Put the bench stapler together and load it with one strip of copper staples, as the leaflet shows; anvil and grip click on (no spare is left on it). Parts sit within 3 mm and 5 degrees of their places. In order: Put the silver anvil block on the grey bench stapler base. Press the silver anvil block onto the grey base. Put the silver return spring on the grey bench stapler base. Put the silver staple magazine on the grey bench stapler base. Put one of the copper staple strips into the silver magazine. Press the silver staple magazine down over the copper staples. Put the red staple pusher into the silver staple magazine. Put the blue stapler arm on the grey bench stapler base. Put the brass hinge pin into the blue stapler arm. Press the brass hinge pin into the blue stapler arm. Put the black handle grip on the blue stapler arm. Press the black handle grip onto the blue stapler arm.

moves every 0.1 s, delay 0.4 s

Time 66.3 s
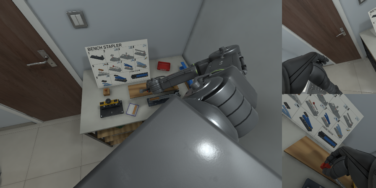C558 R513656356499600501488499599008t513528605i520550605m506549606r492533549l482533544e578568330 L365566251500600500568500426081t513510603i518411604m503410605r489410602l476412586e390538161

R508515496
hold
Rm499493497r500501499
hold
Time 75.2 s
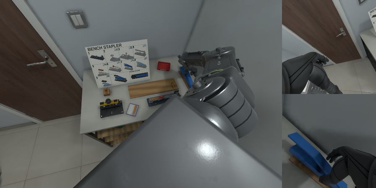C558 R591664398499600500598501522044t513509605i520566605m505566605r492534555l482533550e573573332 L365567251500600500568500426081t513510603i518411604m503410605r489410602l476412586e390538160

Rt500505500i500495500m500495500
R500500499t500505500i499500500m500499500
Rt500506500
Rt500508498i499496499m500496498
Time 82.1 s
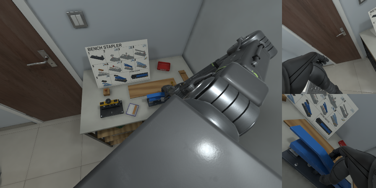C558 R538661349504600503478498597044t512511605i520568605m505568606r492534555l482533549e586557327 L364567252500600500568500426081t513510603i518411604m503410605r489410602l476412586e390538161

R496481510500514500500
R497491507500510500500
hold
R500499501
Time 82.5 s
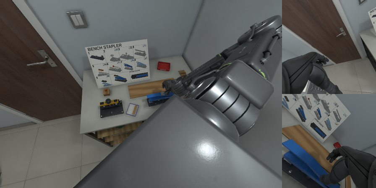C558 R538649351504600503482498598044t512511605i520568605m505568606r492534555l482533550e587547326 L364567252500600500568500426081t513510603i518411604m503410605r489410602l476412586e390538161

hold
hold
Rt500499500i500501500m500499499
Rt500495500i499506501m499489495
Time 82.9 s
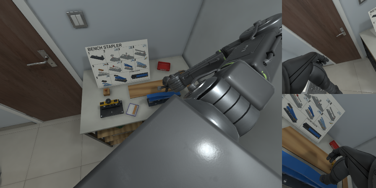C558 R536644353505600502495499600044t512511605i520568605m505568606r492534555l482533550e587545326 L364567252500600500568500426081t513510603i518411604m503410605r489410602l476412586e390538161

Rt500487500i496514500m499477483
Rt500482499i494518499m500473469
Rt501484498i495515497m500482465
Ri497507498m501492476
hold
Rt500498500m500499496
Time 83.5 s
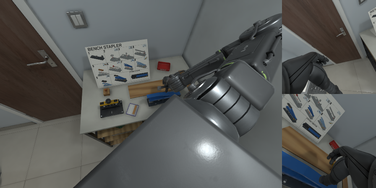C558 R536644354505600502495498600046t512506605i518575606m505555599r492534555l482533550e587546326 L364567252500600500568500426081t513510603i518411604m503410605r489410602l476412586e390538161

hold
Rm500500499
hold
R500500500t500508501i500496500
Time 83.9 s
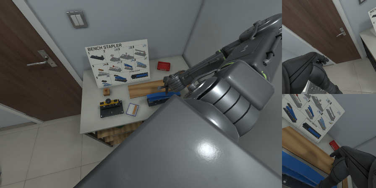C558 R536644354505600502495498600058t513491603i513587605m505537565r492534555l482533550e587546326 L364567252500600500568500426081t513510603i518411604m503410605r489410602l476412586e390538161

R499500502500503500500t500512501i500490500
R498500505500507501500t500513501i500488500
R497500510500513501500t500512500
R495500515500519501500t500512500i500492500
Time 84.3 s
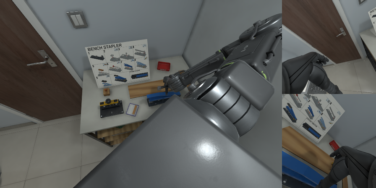C558 R536644354505600502495498600059t513489603i513587605m505537563r492534555l482533550e587546326 L364567252500600500568500426081t513510603i518411604m503410605r489410602l476412586e390538161

R493502521500525500500t500513500i500488500
R492505525500530500500t500512500i500488500
R492507527500533500500t500501500i500499500
R494508526500533500500t501510498i501490498m500500498r500500499l500500499
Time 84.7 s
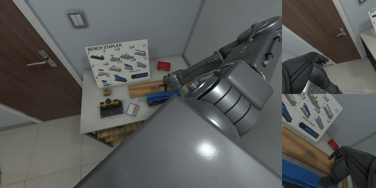C558 R536644356504600501505498600036t513506605i513573605m505537563r492534555l482533550e587547327 L364567252500600500568500426081t513510603i518411604m503410605r489410602l476412586e390538161

R496508522500529500500t500501500i500496500m500500499r500499500l500500501e481527510
R498508517500525500500i500498500l500500501e479513514
R499507516501521500500t500510498i500490498r500500499l500500499e476501518
R503507519501523500500t500504499i500496499m500500501r499500500l500500499e473496520
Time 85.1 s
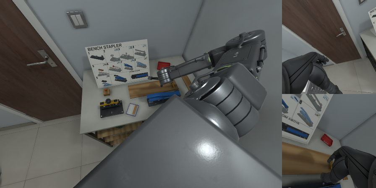C558 R533646365504600500538499592021t513516605i513564606m505537563r492534555l482533550e583557329 L364567252500600500568500426081t513510603i518411604m503410605r489410602l476412586e390538161

R508508524501528500500t501515496i502486496m500500499r500501499l500500498e472497519
R516511528501532500500t499495501i499506501m500500501r500500501l500500501e475501515
R525515529501534501500e480505510
R539518526501533501500e486507506
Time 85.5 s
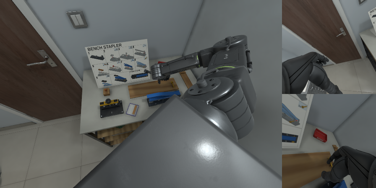C558 R532649371503600498564499577009t513523604i513554604m505537562r492534555l482533550e577563333 L365566251500600500568500426081t513510603i518411604m503410605r489410602l476412586e390538161

R552521523501530501500t500496501
R556523518502524500500
R551524512502517500500
R538523507501510500500
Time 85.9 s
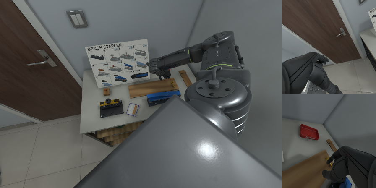C558 R538653380502600498587499549012t513522604i513557605m505536562r492534555l482533550e569563338 L365566251500600500568500426081t513510603i518411604m503410605r489410602l476412586e390538160

R523519503501505500500
R512513501
hold
hold
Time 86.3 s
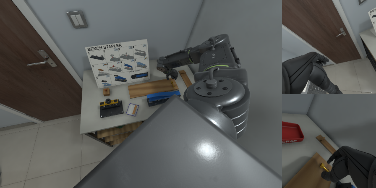C558 R553661385501600499597500526015t513520605i513558605m505536563r492534555l482533550e567566338 L365567251500600500568500426081t513510603i518411604m503410605r489410602l476412586e390539160

hold
R500500499
R500503499
R500506499
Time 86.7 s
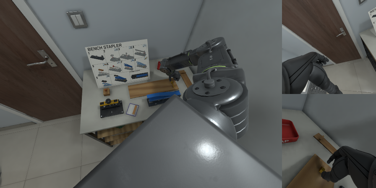C558 R560666386501600499598499521015t513520605i513558605m505536563r492534555l482533550e566569338 L365567251500600500568500426081t513510603i518411604m503410605r489410602l476412586e390538160

R500512498
R501515498
R501515498500500501500
R501512498
R501507499
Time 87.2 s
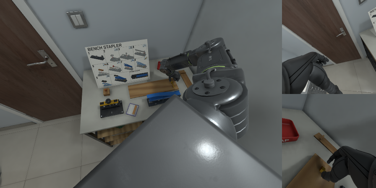C558 R559667386501600500598499522015t513520605i513558605m505536563r492534555l482533550e565569338 L365567251500600500568500426081t513510603i518411604m503410605r489410602l476412586e390538160

R500503499
hold
hold
R500500499t500504500i500499500
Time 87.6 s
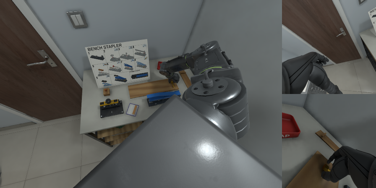C558 R560672386500600499598500522015t513520605i513558605m505536563r492534555l482533550e563572338 L365567251500600500568500426081t513510603i518411604m503410605r489410602l476412586e390538160

Rt500506500i500496500
hold
R501500499t500505500i500496500
Rt500505500i500496500
Rt500505500
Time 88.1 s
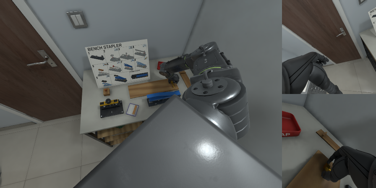C558 R559673386500600500598500522013t513521605i513558605m505536563r492534555l482533550e563573338 L365567251500600500568500426081t513510603i518411604m503410605r489410602l476412586e390538160

Rt500503499i500498500
Rt501507497i501494498m500500498r500500498l501500498
Rt501509497i502491497m500500497
Rr500500497
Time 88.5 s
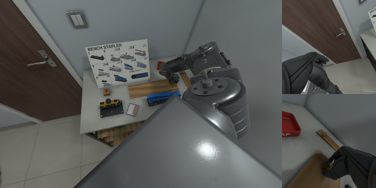C558 R559673386500600500598500522007t513526605i513555605m505536563r492534555l482533550e563573338 L365567251500600500568500426081t513510603i518411604m503410605r489410602l476412586e390538161

Rt500509498i501491498m500500497l501500498
Rr500500498
Rm500500497r500500498l500500498
hold
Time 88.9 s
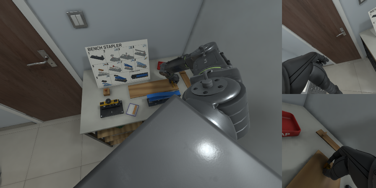C558 R560673386500600500598500522005t513527604i513554605m505537561r492534554l482533549e563573338 L365567251500600500568500426081t513510603i518411604m503410605r489410602l476412586e390538161

Rm500500497r500500498l500500498
hold
R501497499t501508498m500500498r500500498l500501498
R501491498500499501500
R504485497500495503500m500501498r499501498
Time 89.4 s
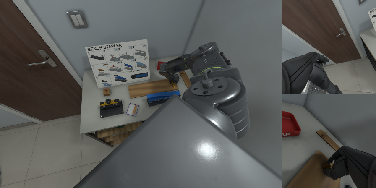C558 R560673386500600500598500522004t512528604i513553605m505537556r492534551l482533546e563573338 L365567251500600500568500426081t513510603i518411604m503410605r489410602l476412586e390538161

R509479494498489506500
R515478490497481509500
R520481487494475512500r500501499l500501499
R522486485493470513500
R523489484491468513500
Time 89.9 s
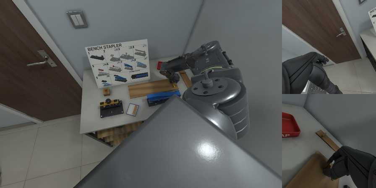C559 R560671386499600499597501523004t512528605i513553605m505537554r492534548l482534544e565571338 L365567251500600500568500426081t513510603i518411604m503410605r489410602l476412586e390538160

R522490484490467513500
R521490485489466511500
R520490485488466510500
R519490485488466508500
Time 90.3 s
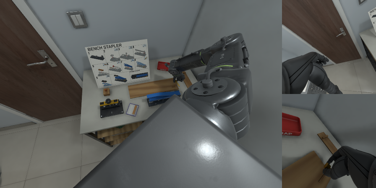C558 R565665382488599492587514546005t512528605i513553605m505538553r492535547l482535543e577561333 L365567251500600500568500426081t513510603i518411604m503410605r489410602l476412586e390538160

R517490484489465507500
R515491483489464505500
R513490482490464503500
R511490482490464502500
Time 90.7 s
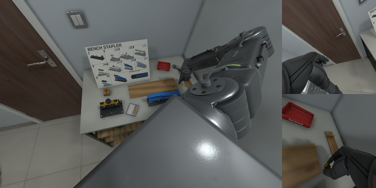C558 R571663377482595476565530570005t512528605i513553605m505538553r492535547l482535543e585554328 L364567252500600500568500426081t513510603i518411604m503410605r489410602l476412586e389538161

R508490481491463500500
R506490480492463499500
R503490478494463499500e508493491 Le500500499
R501490477496463499500
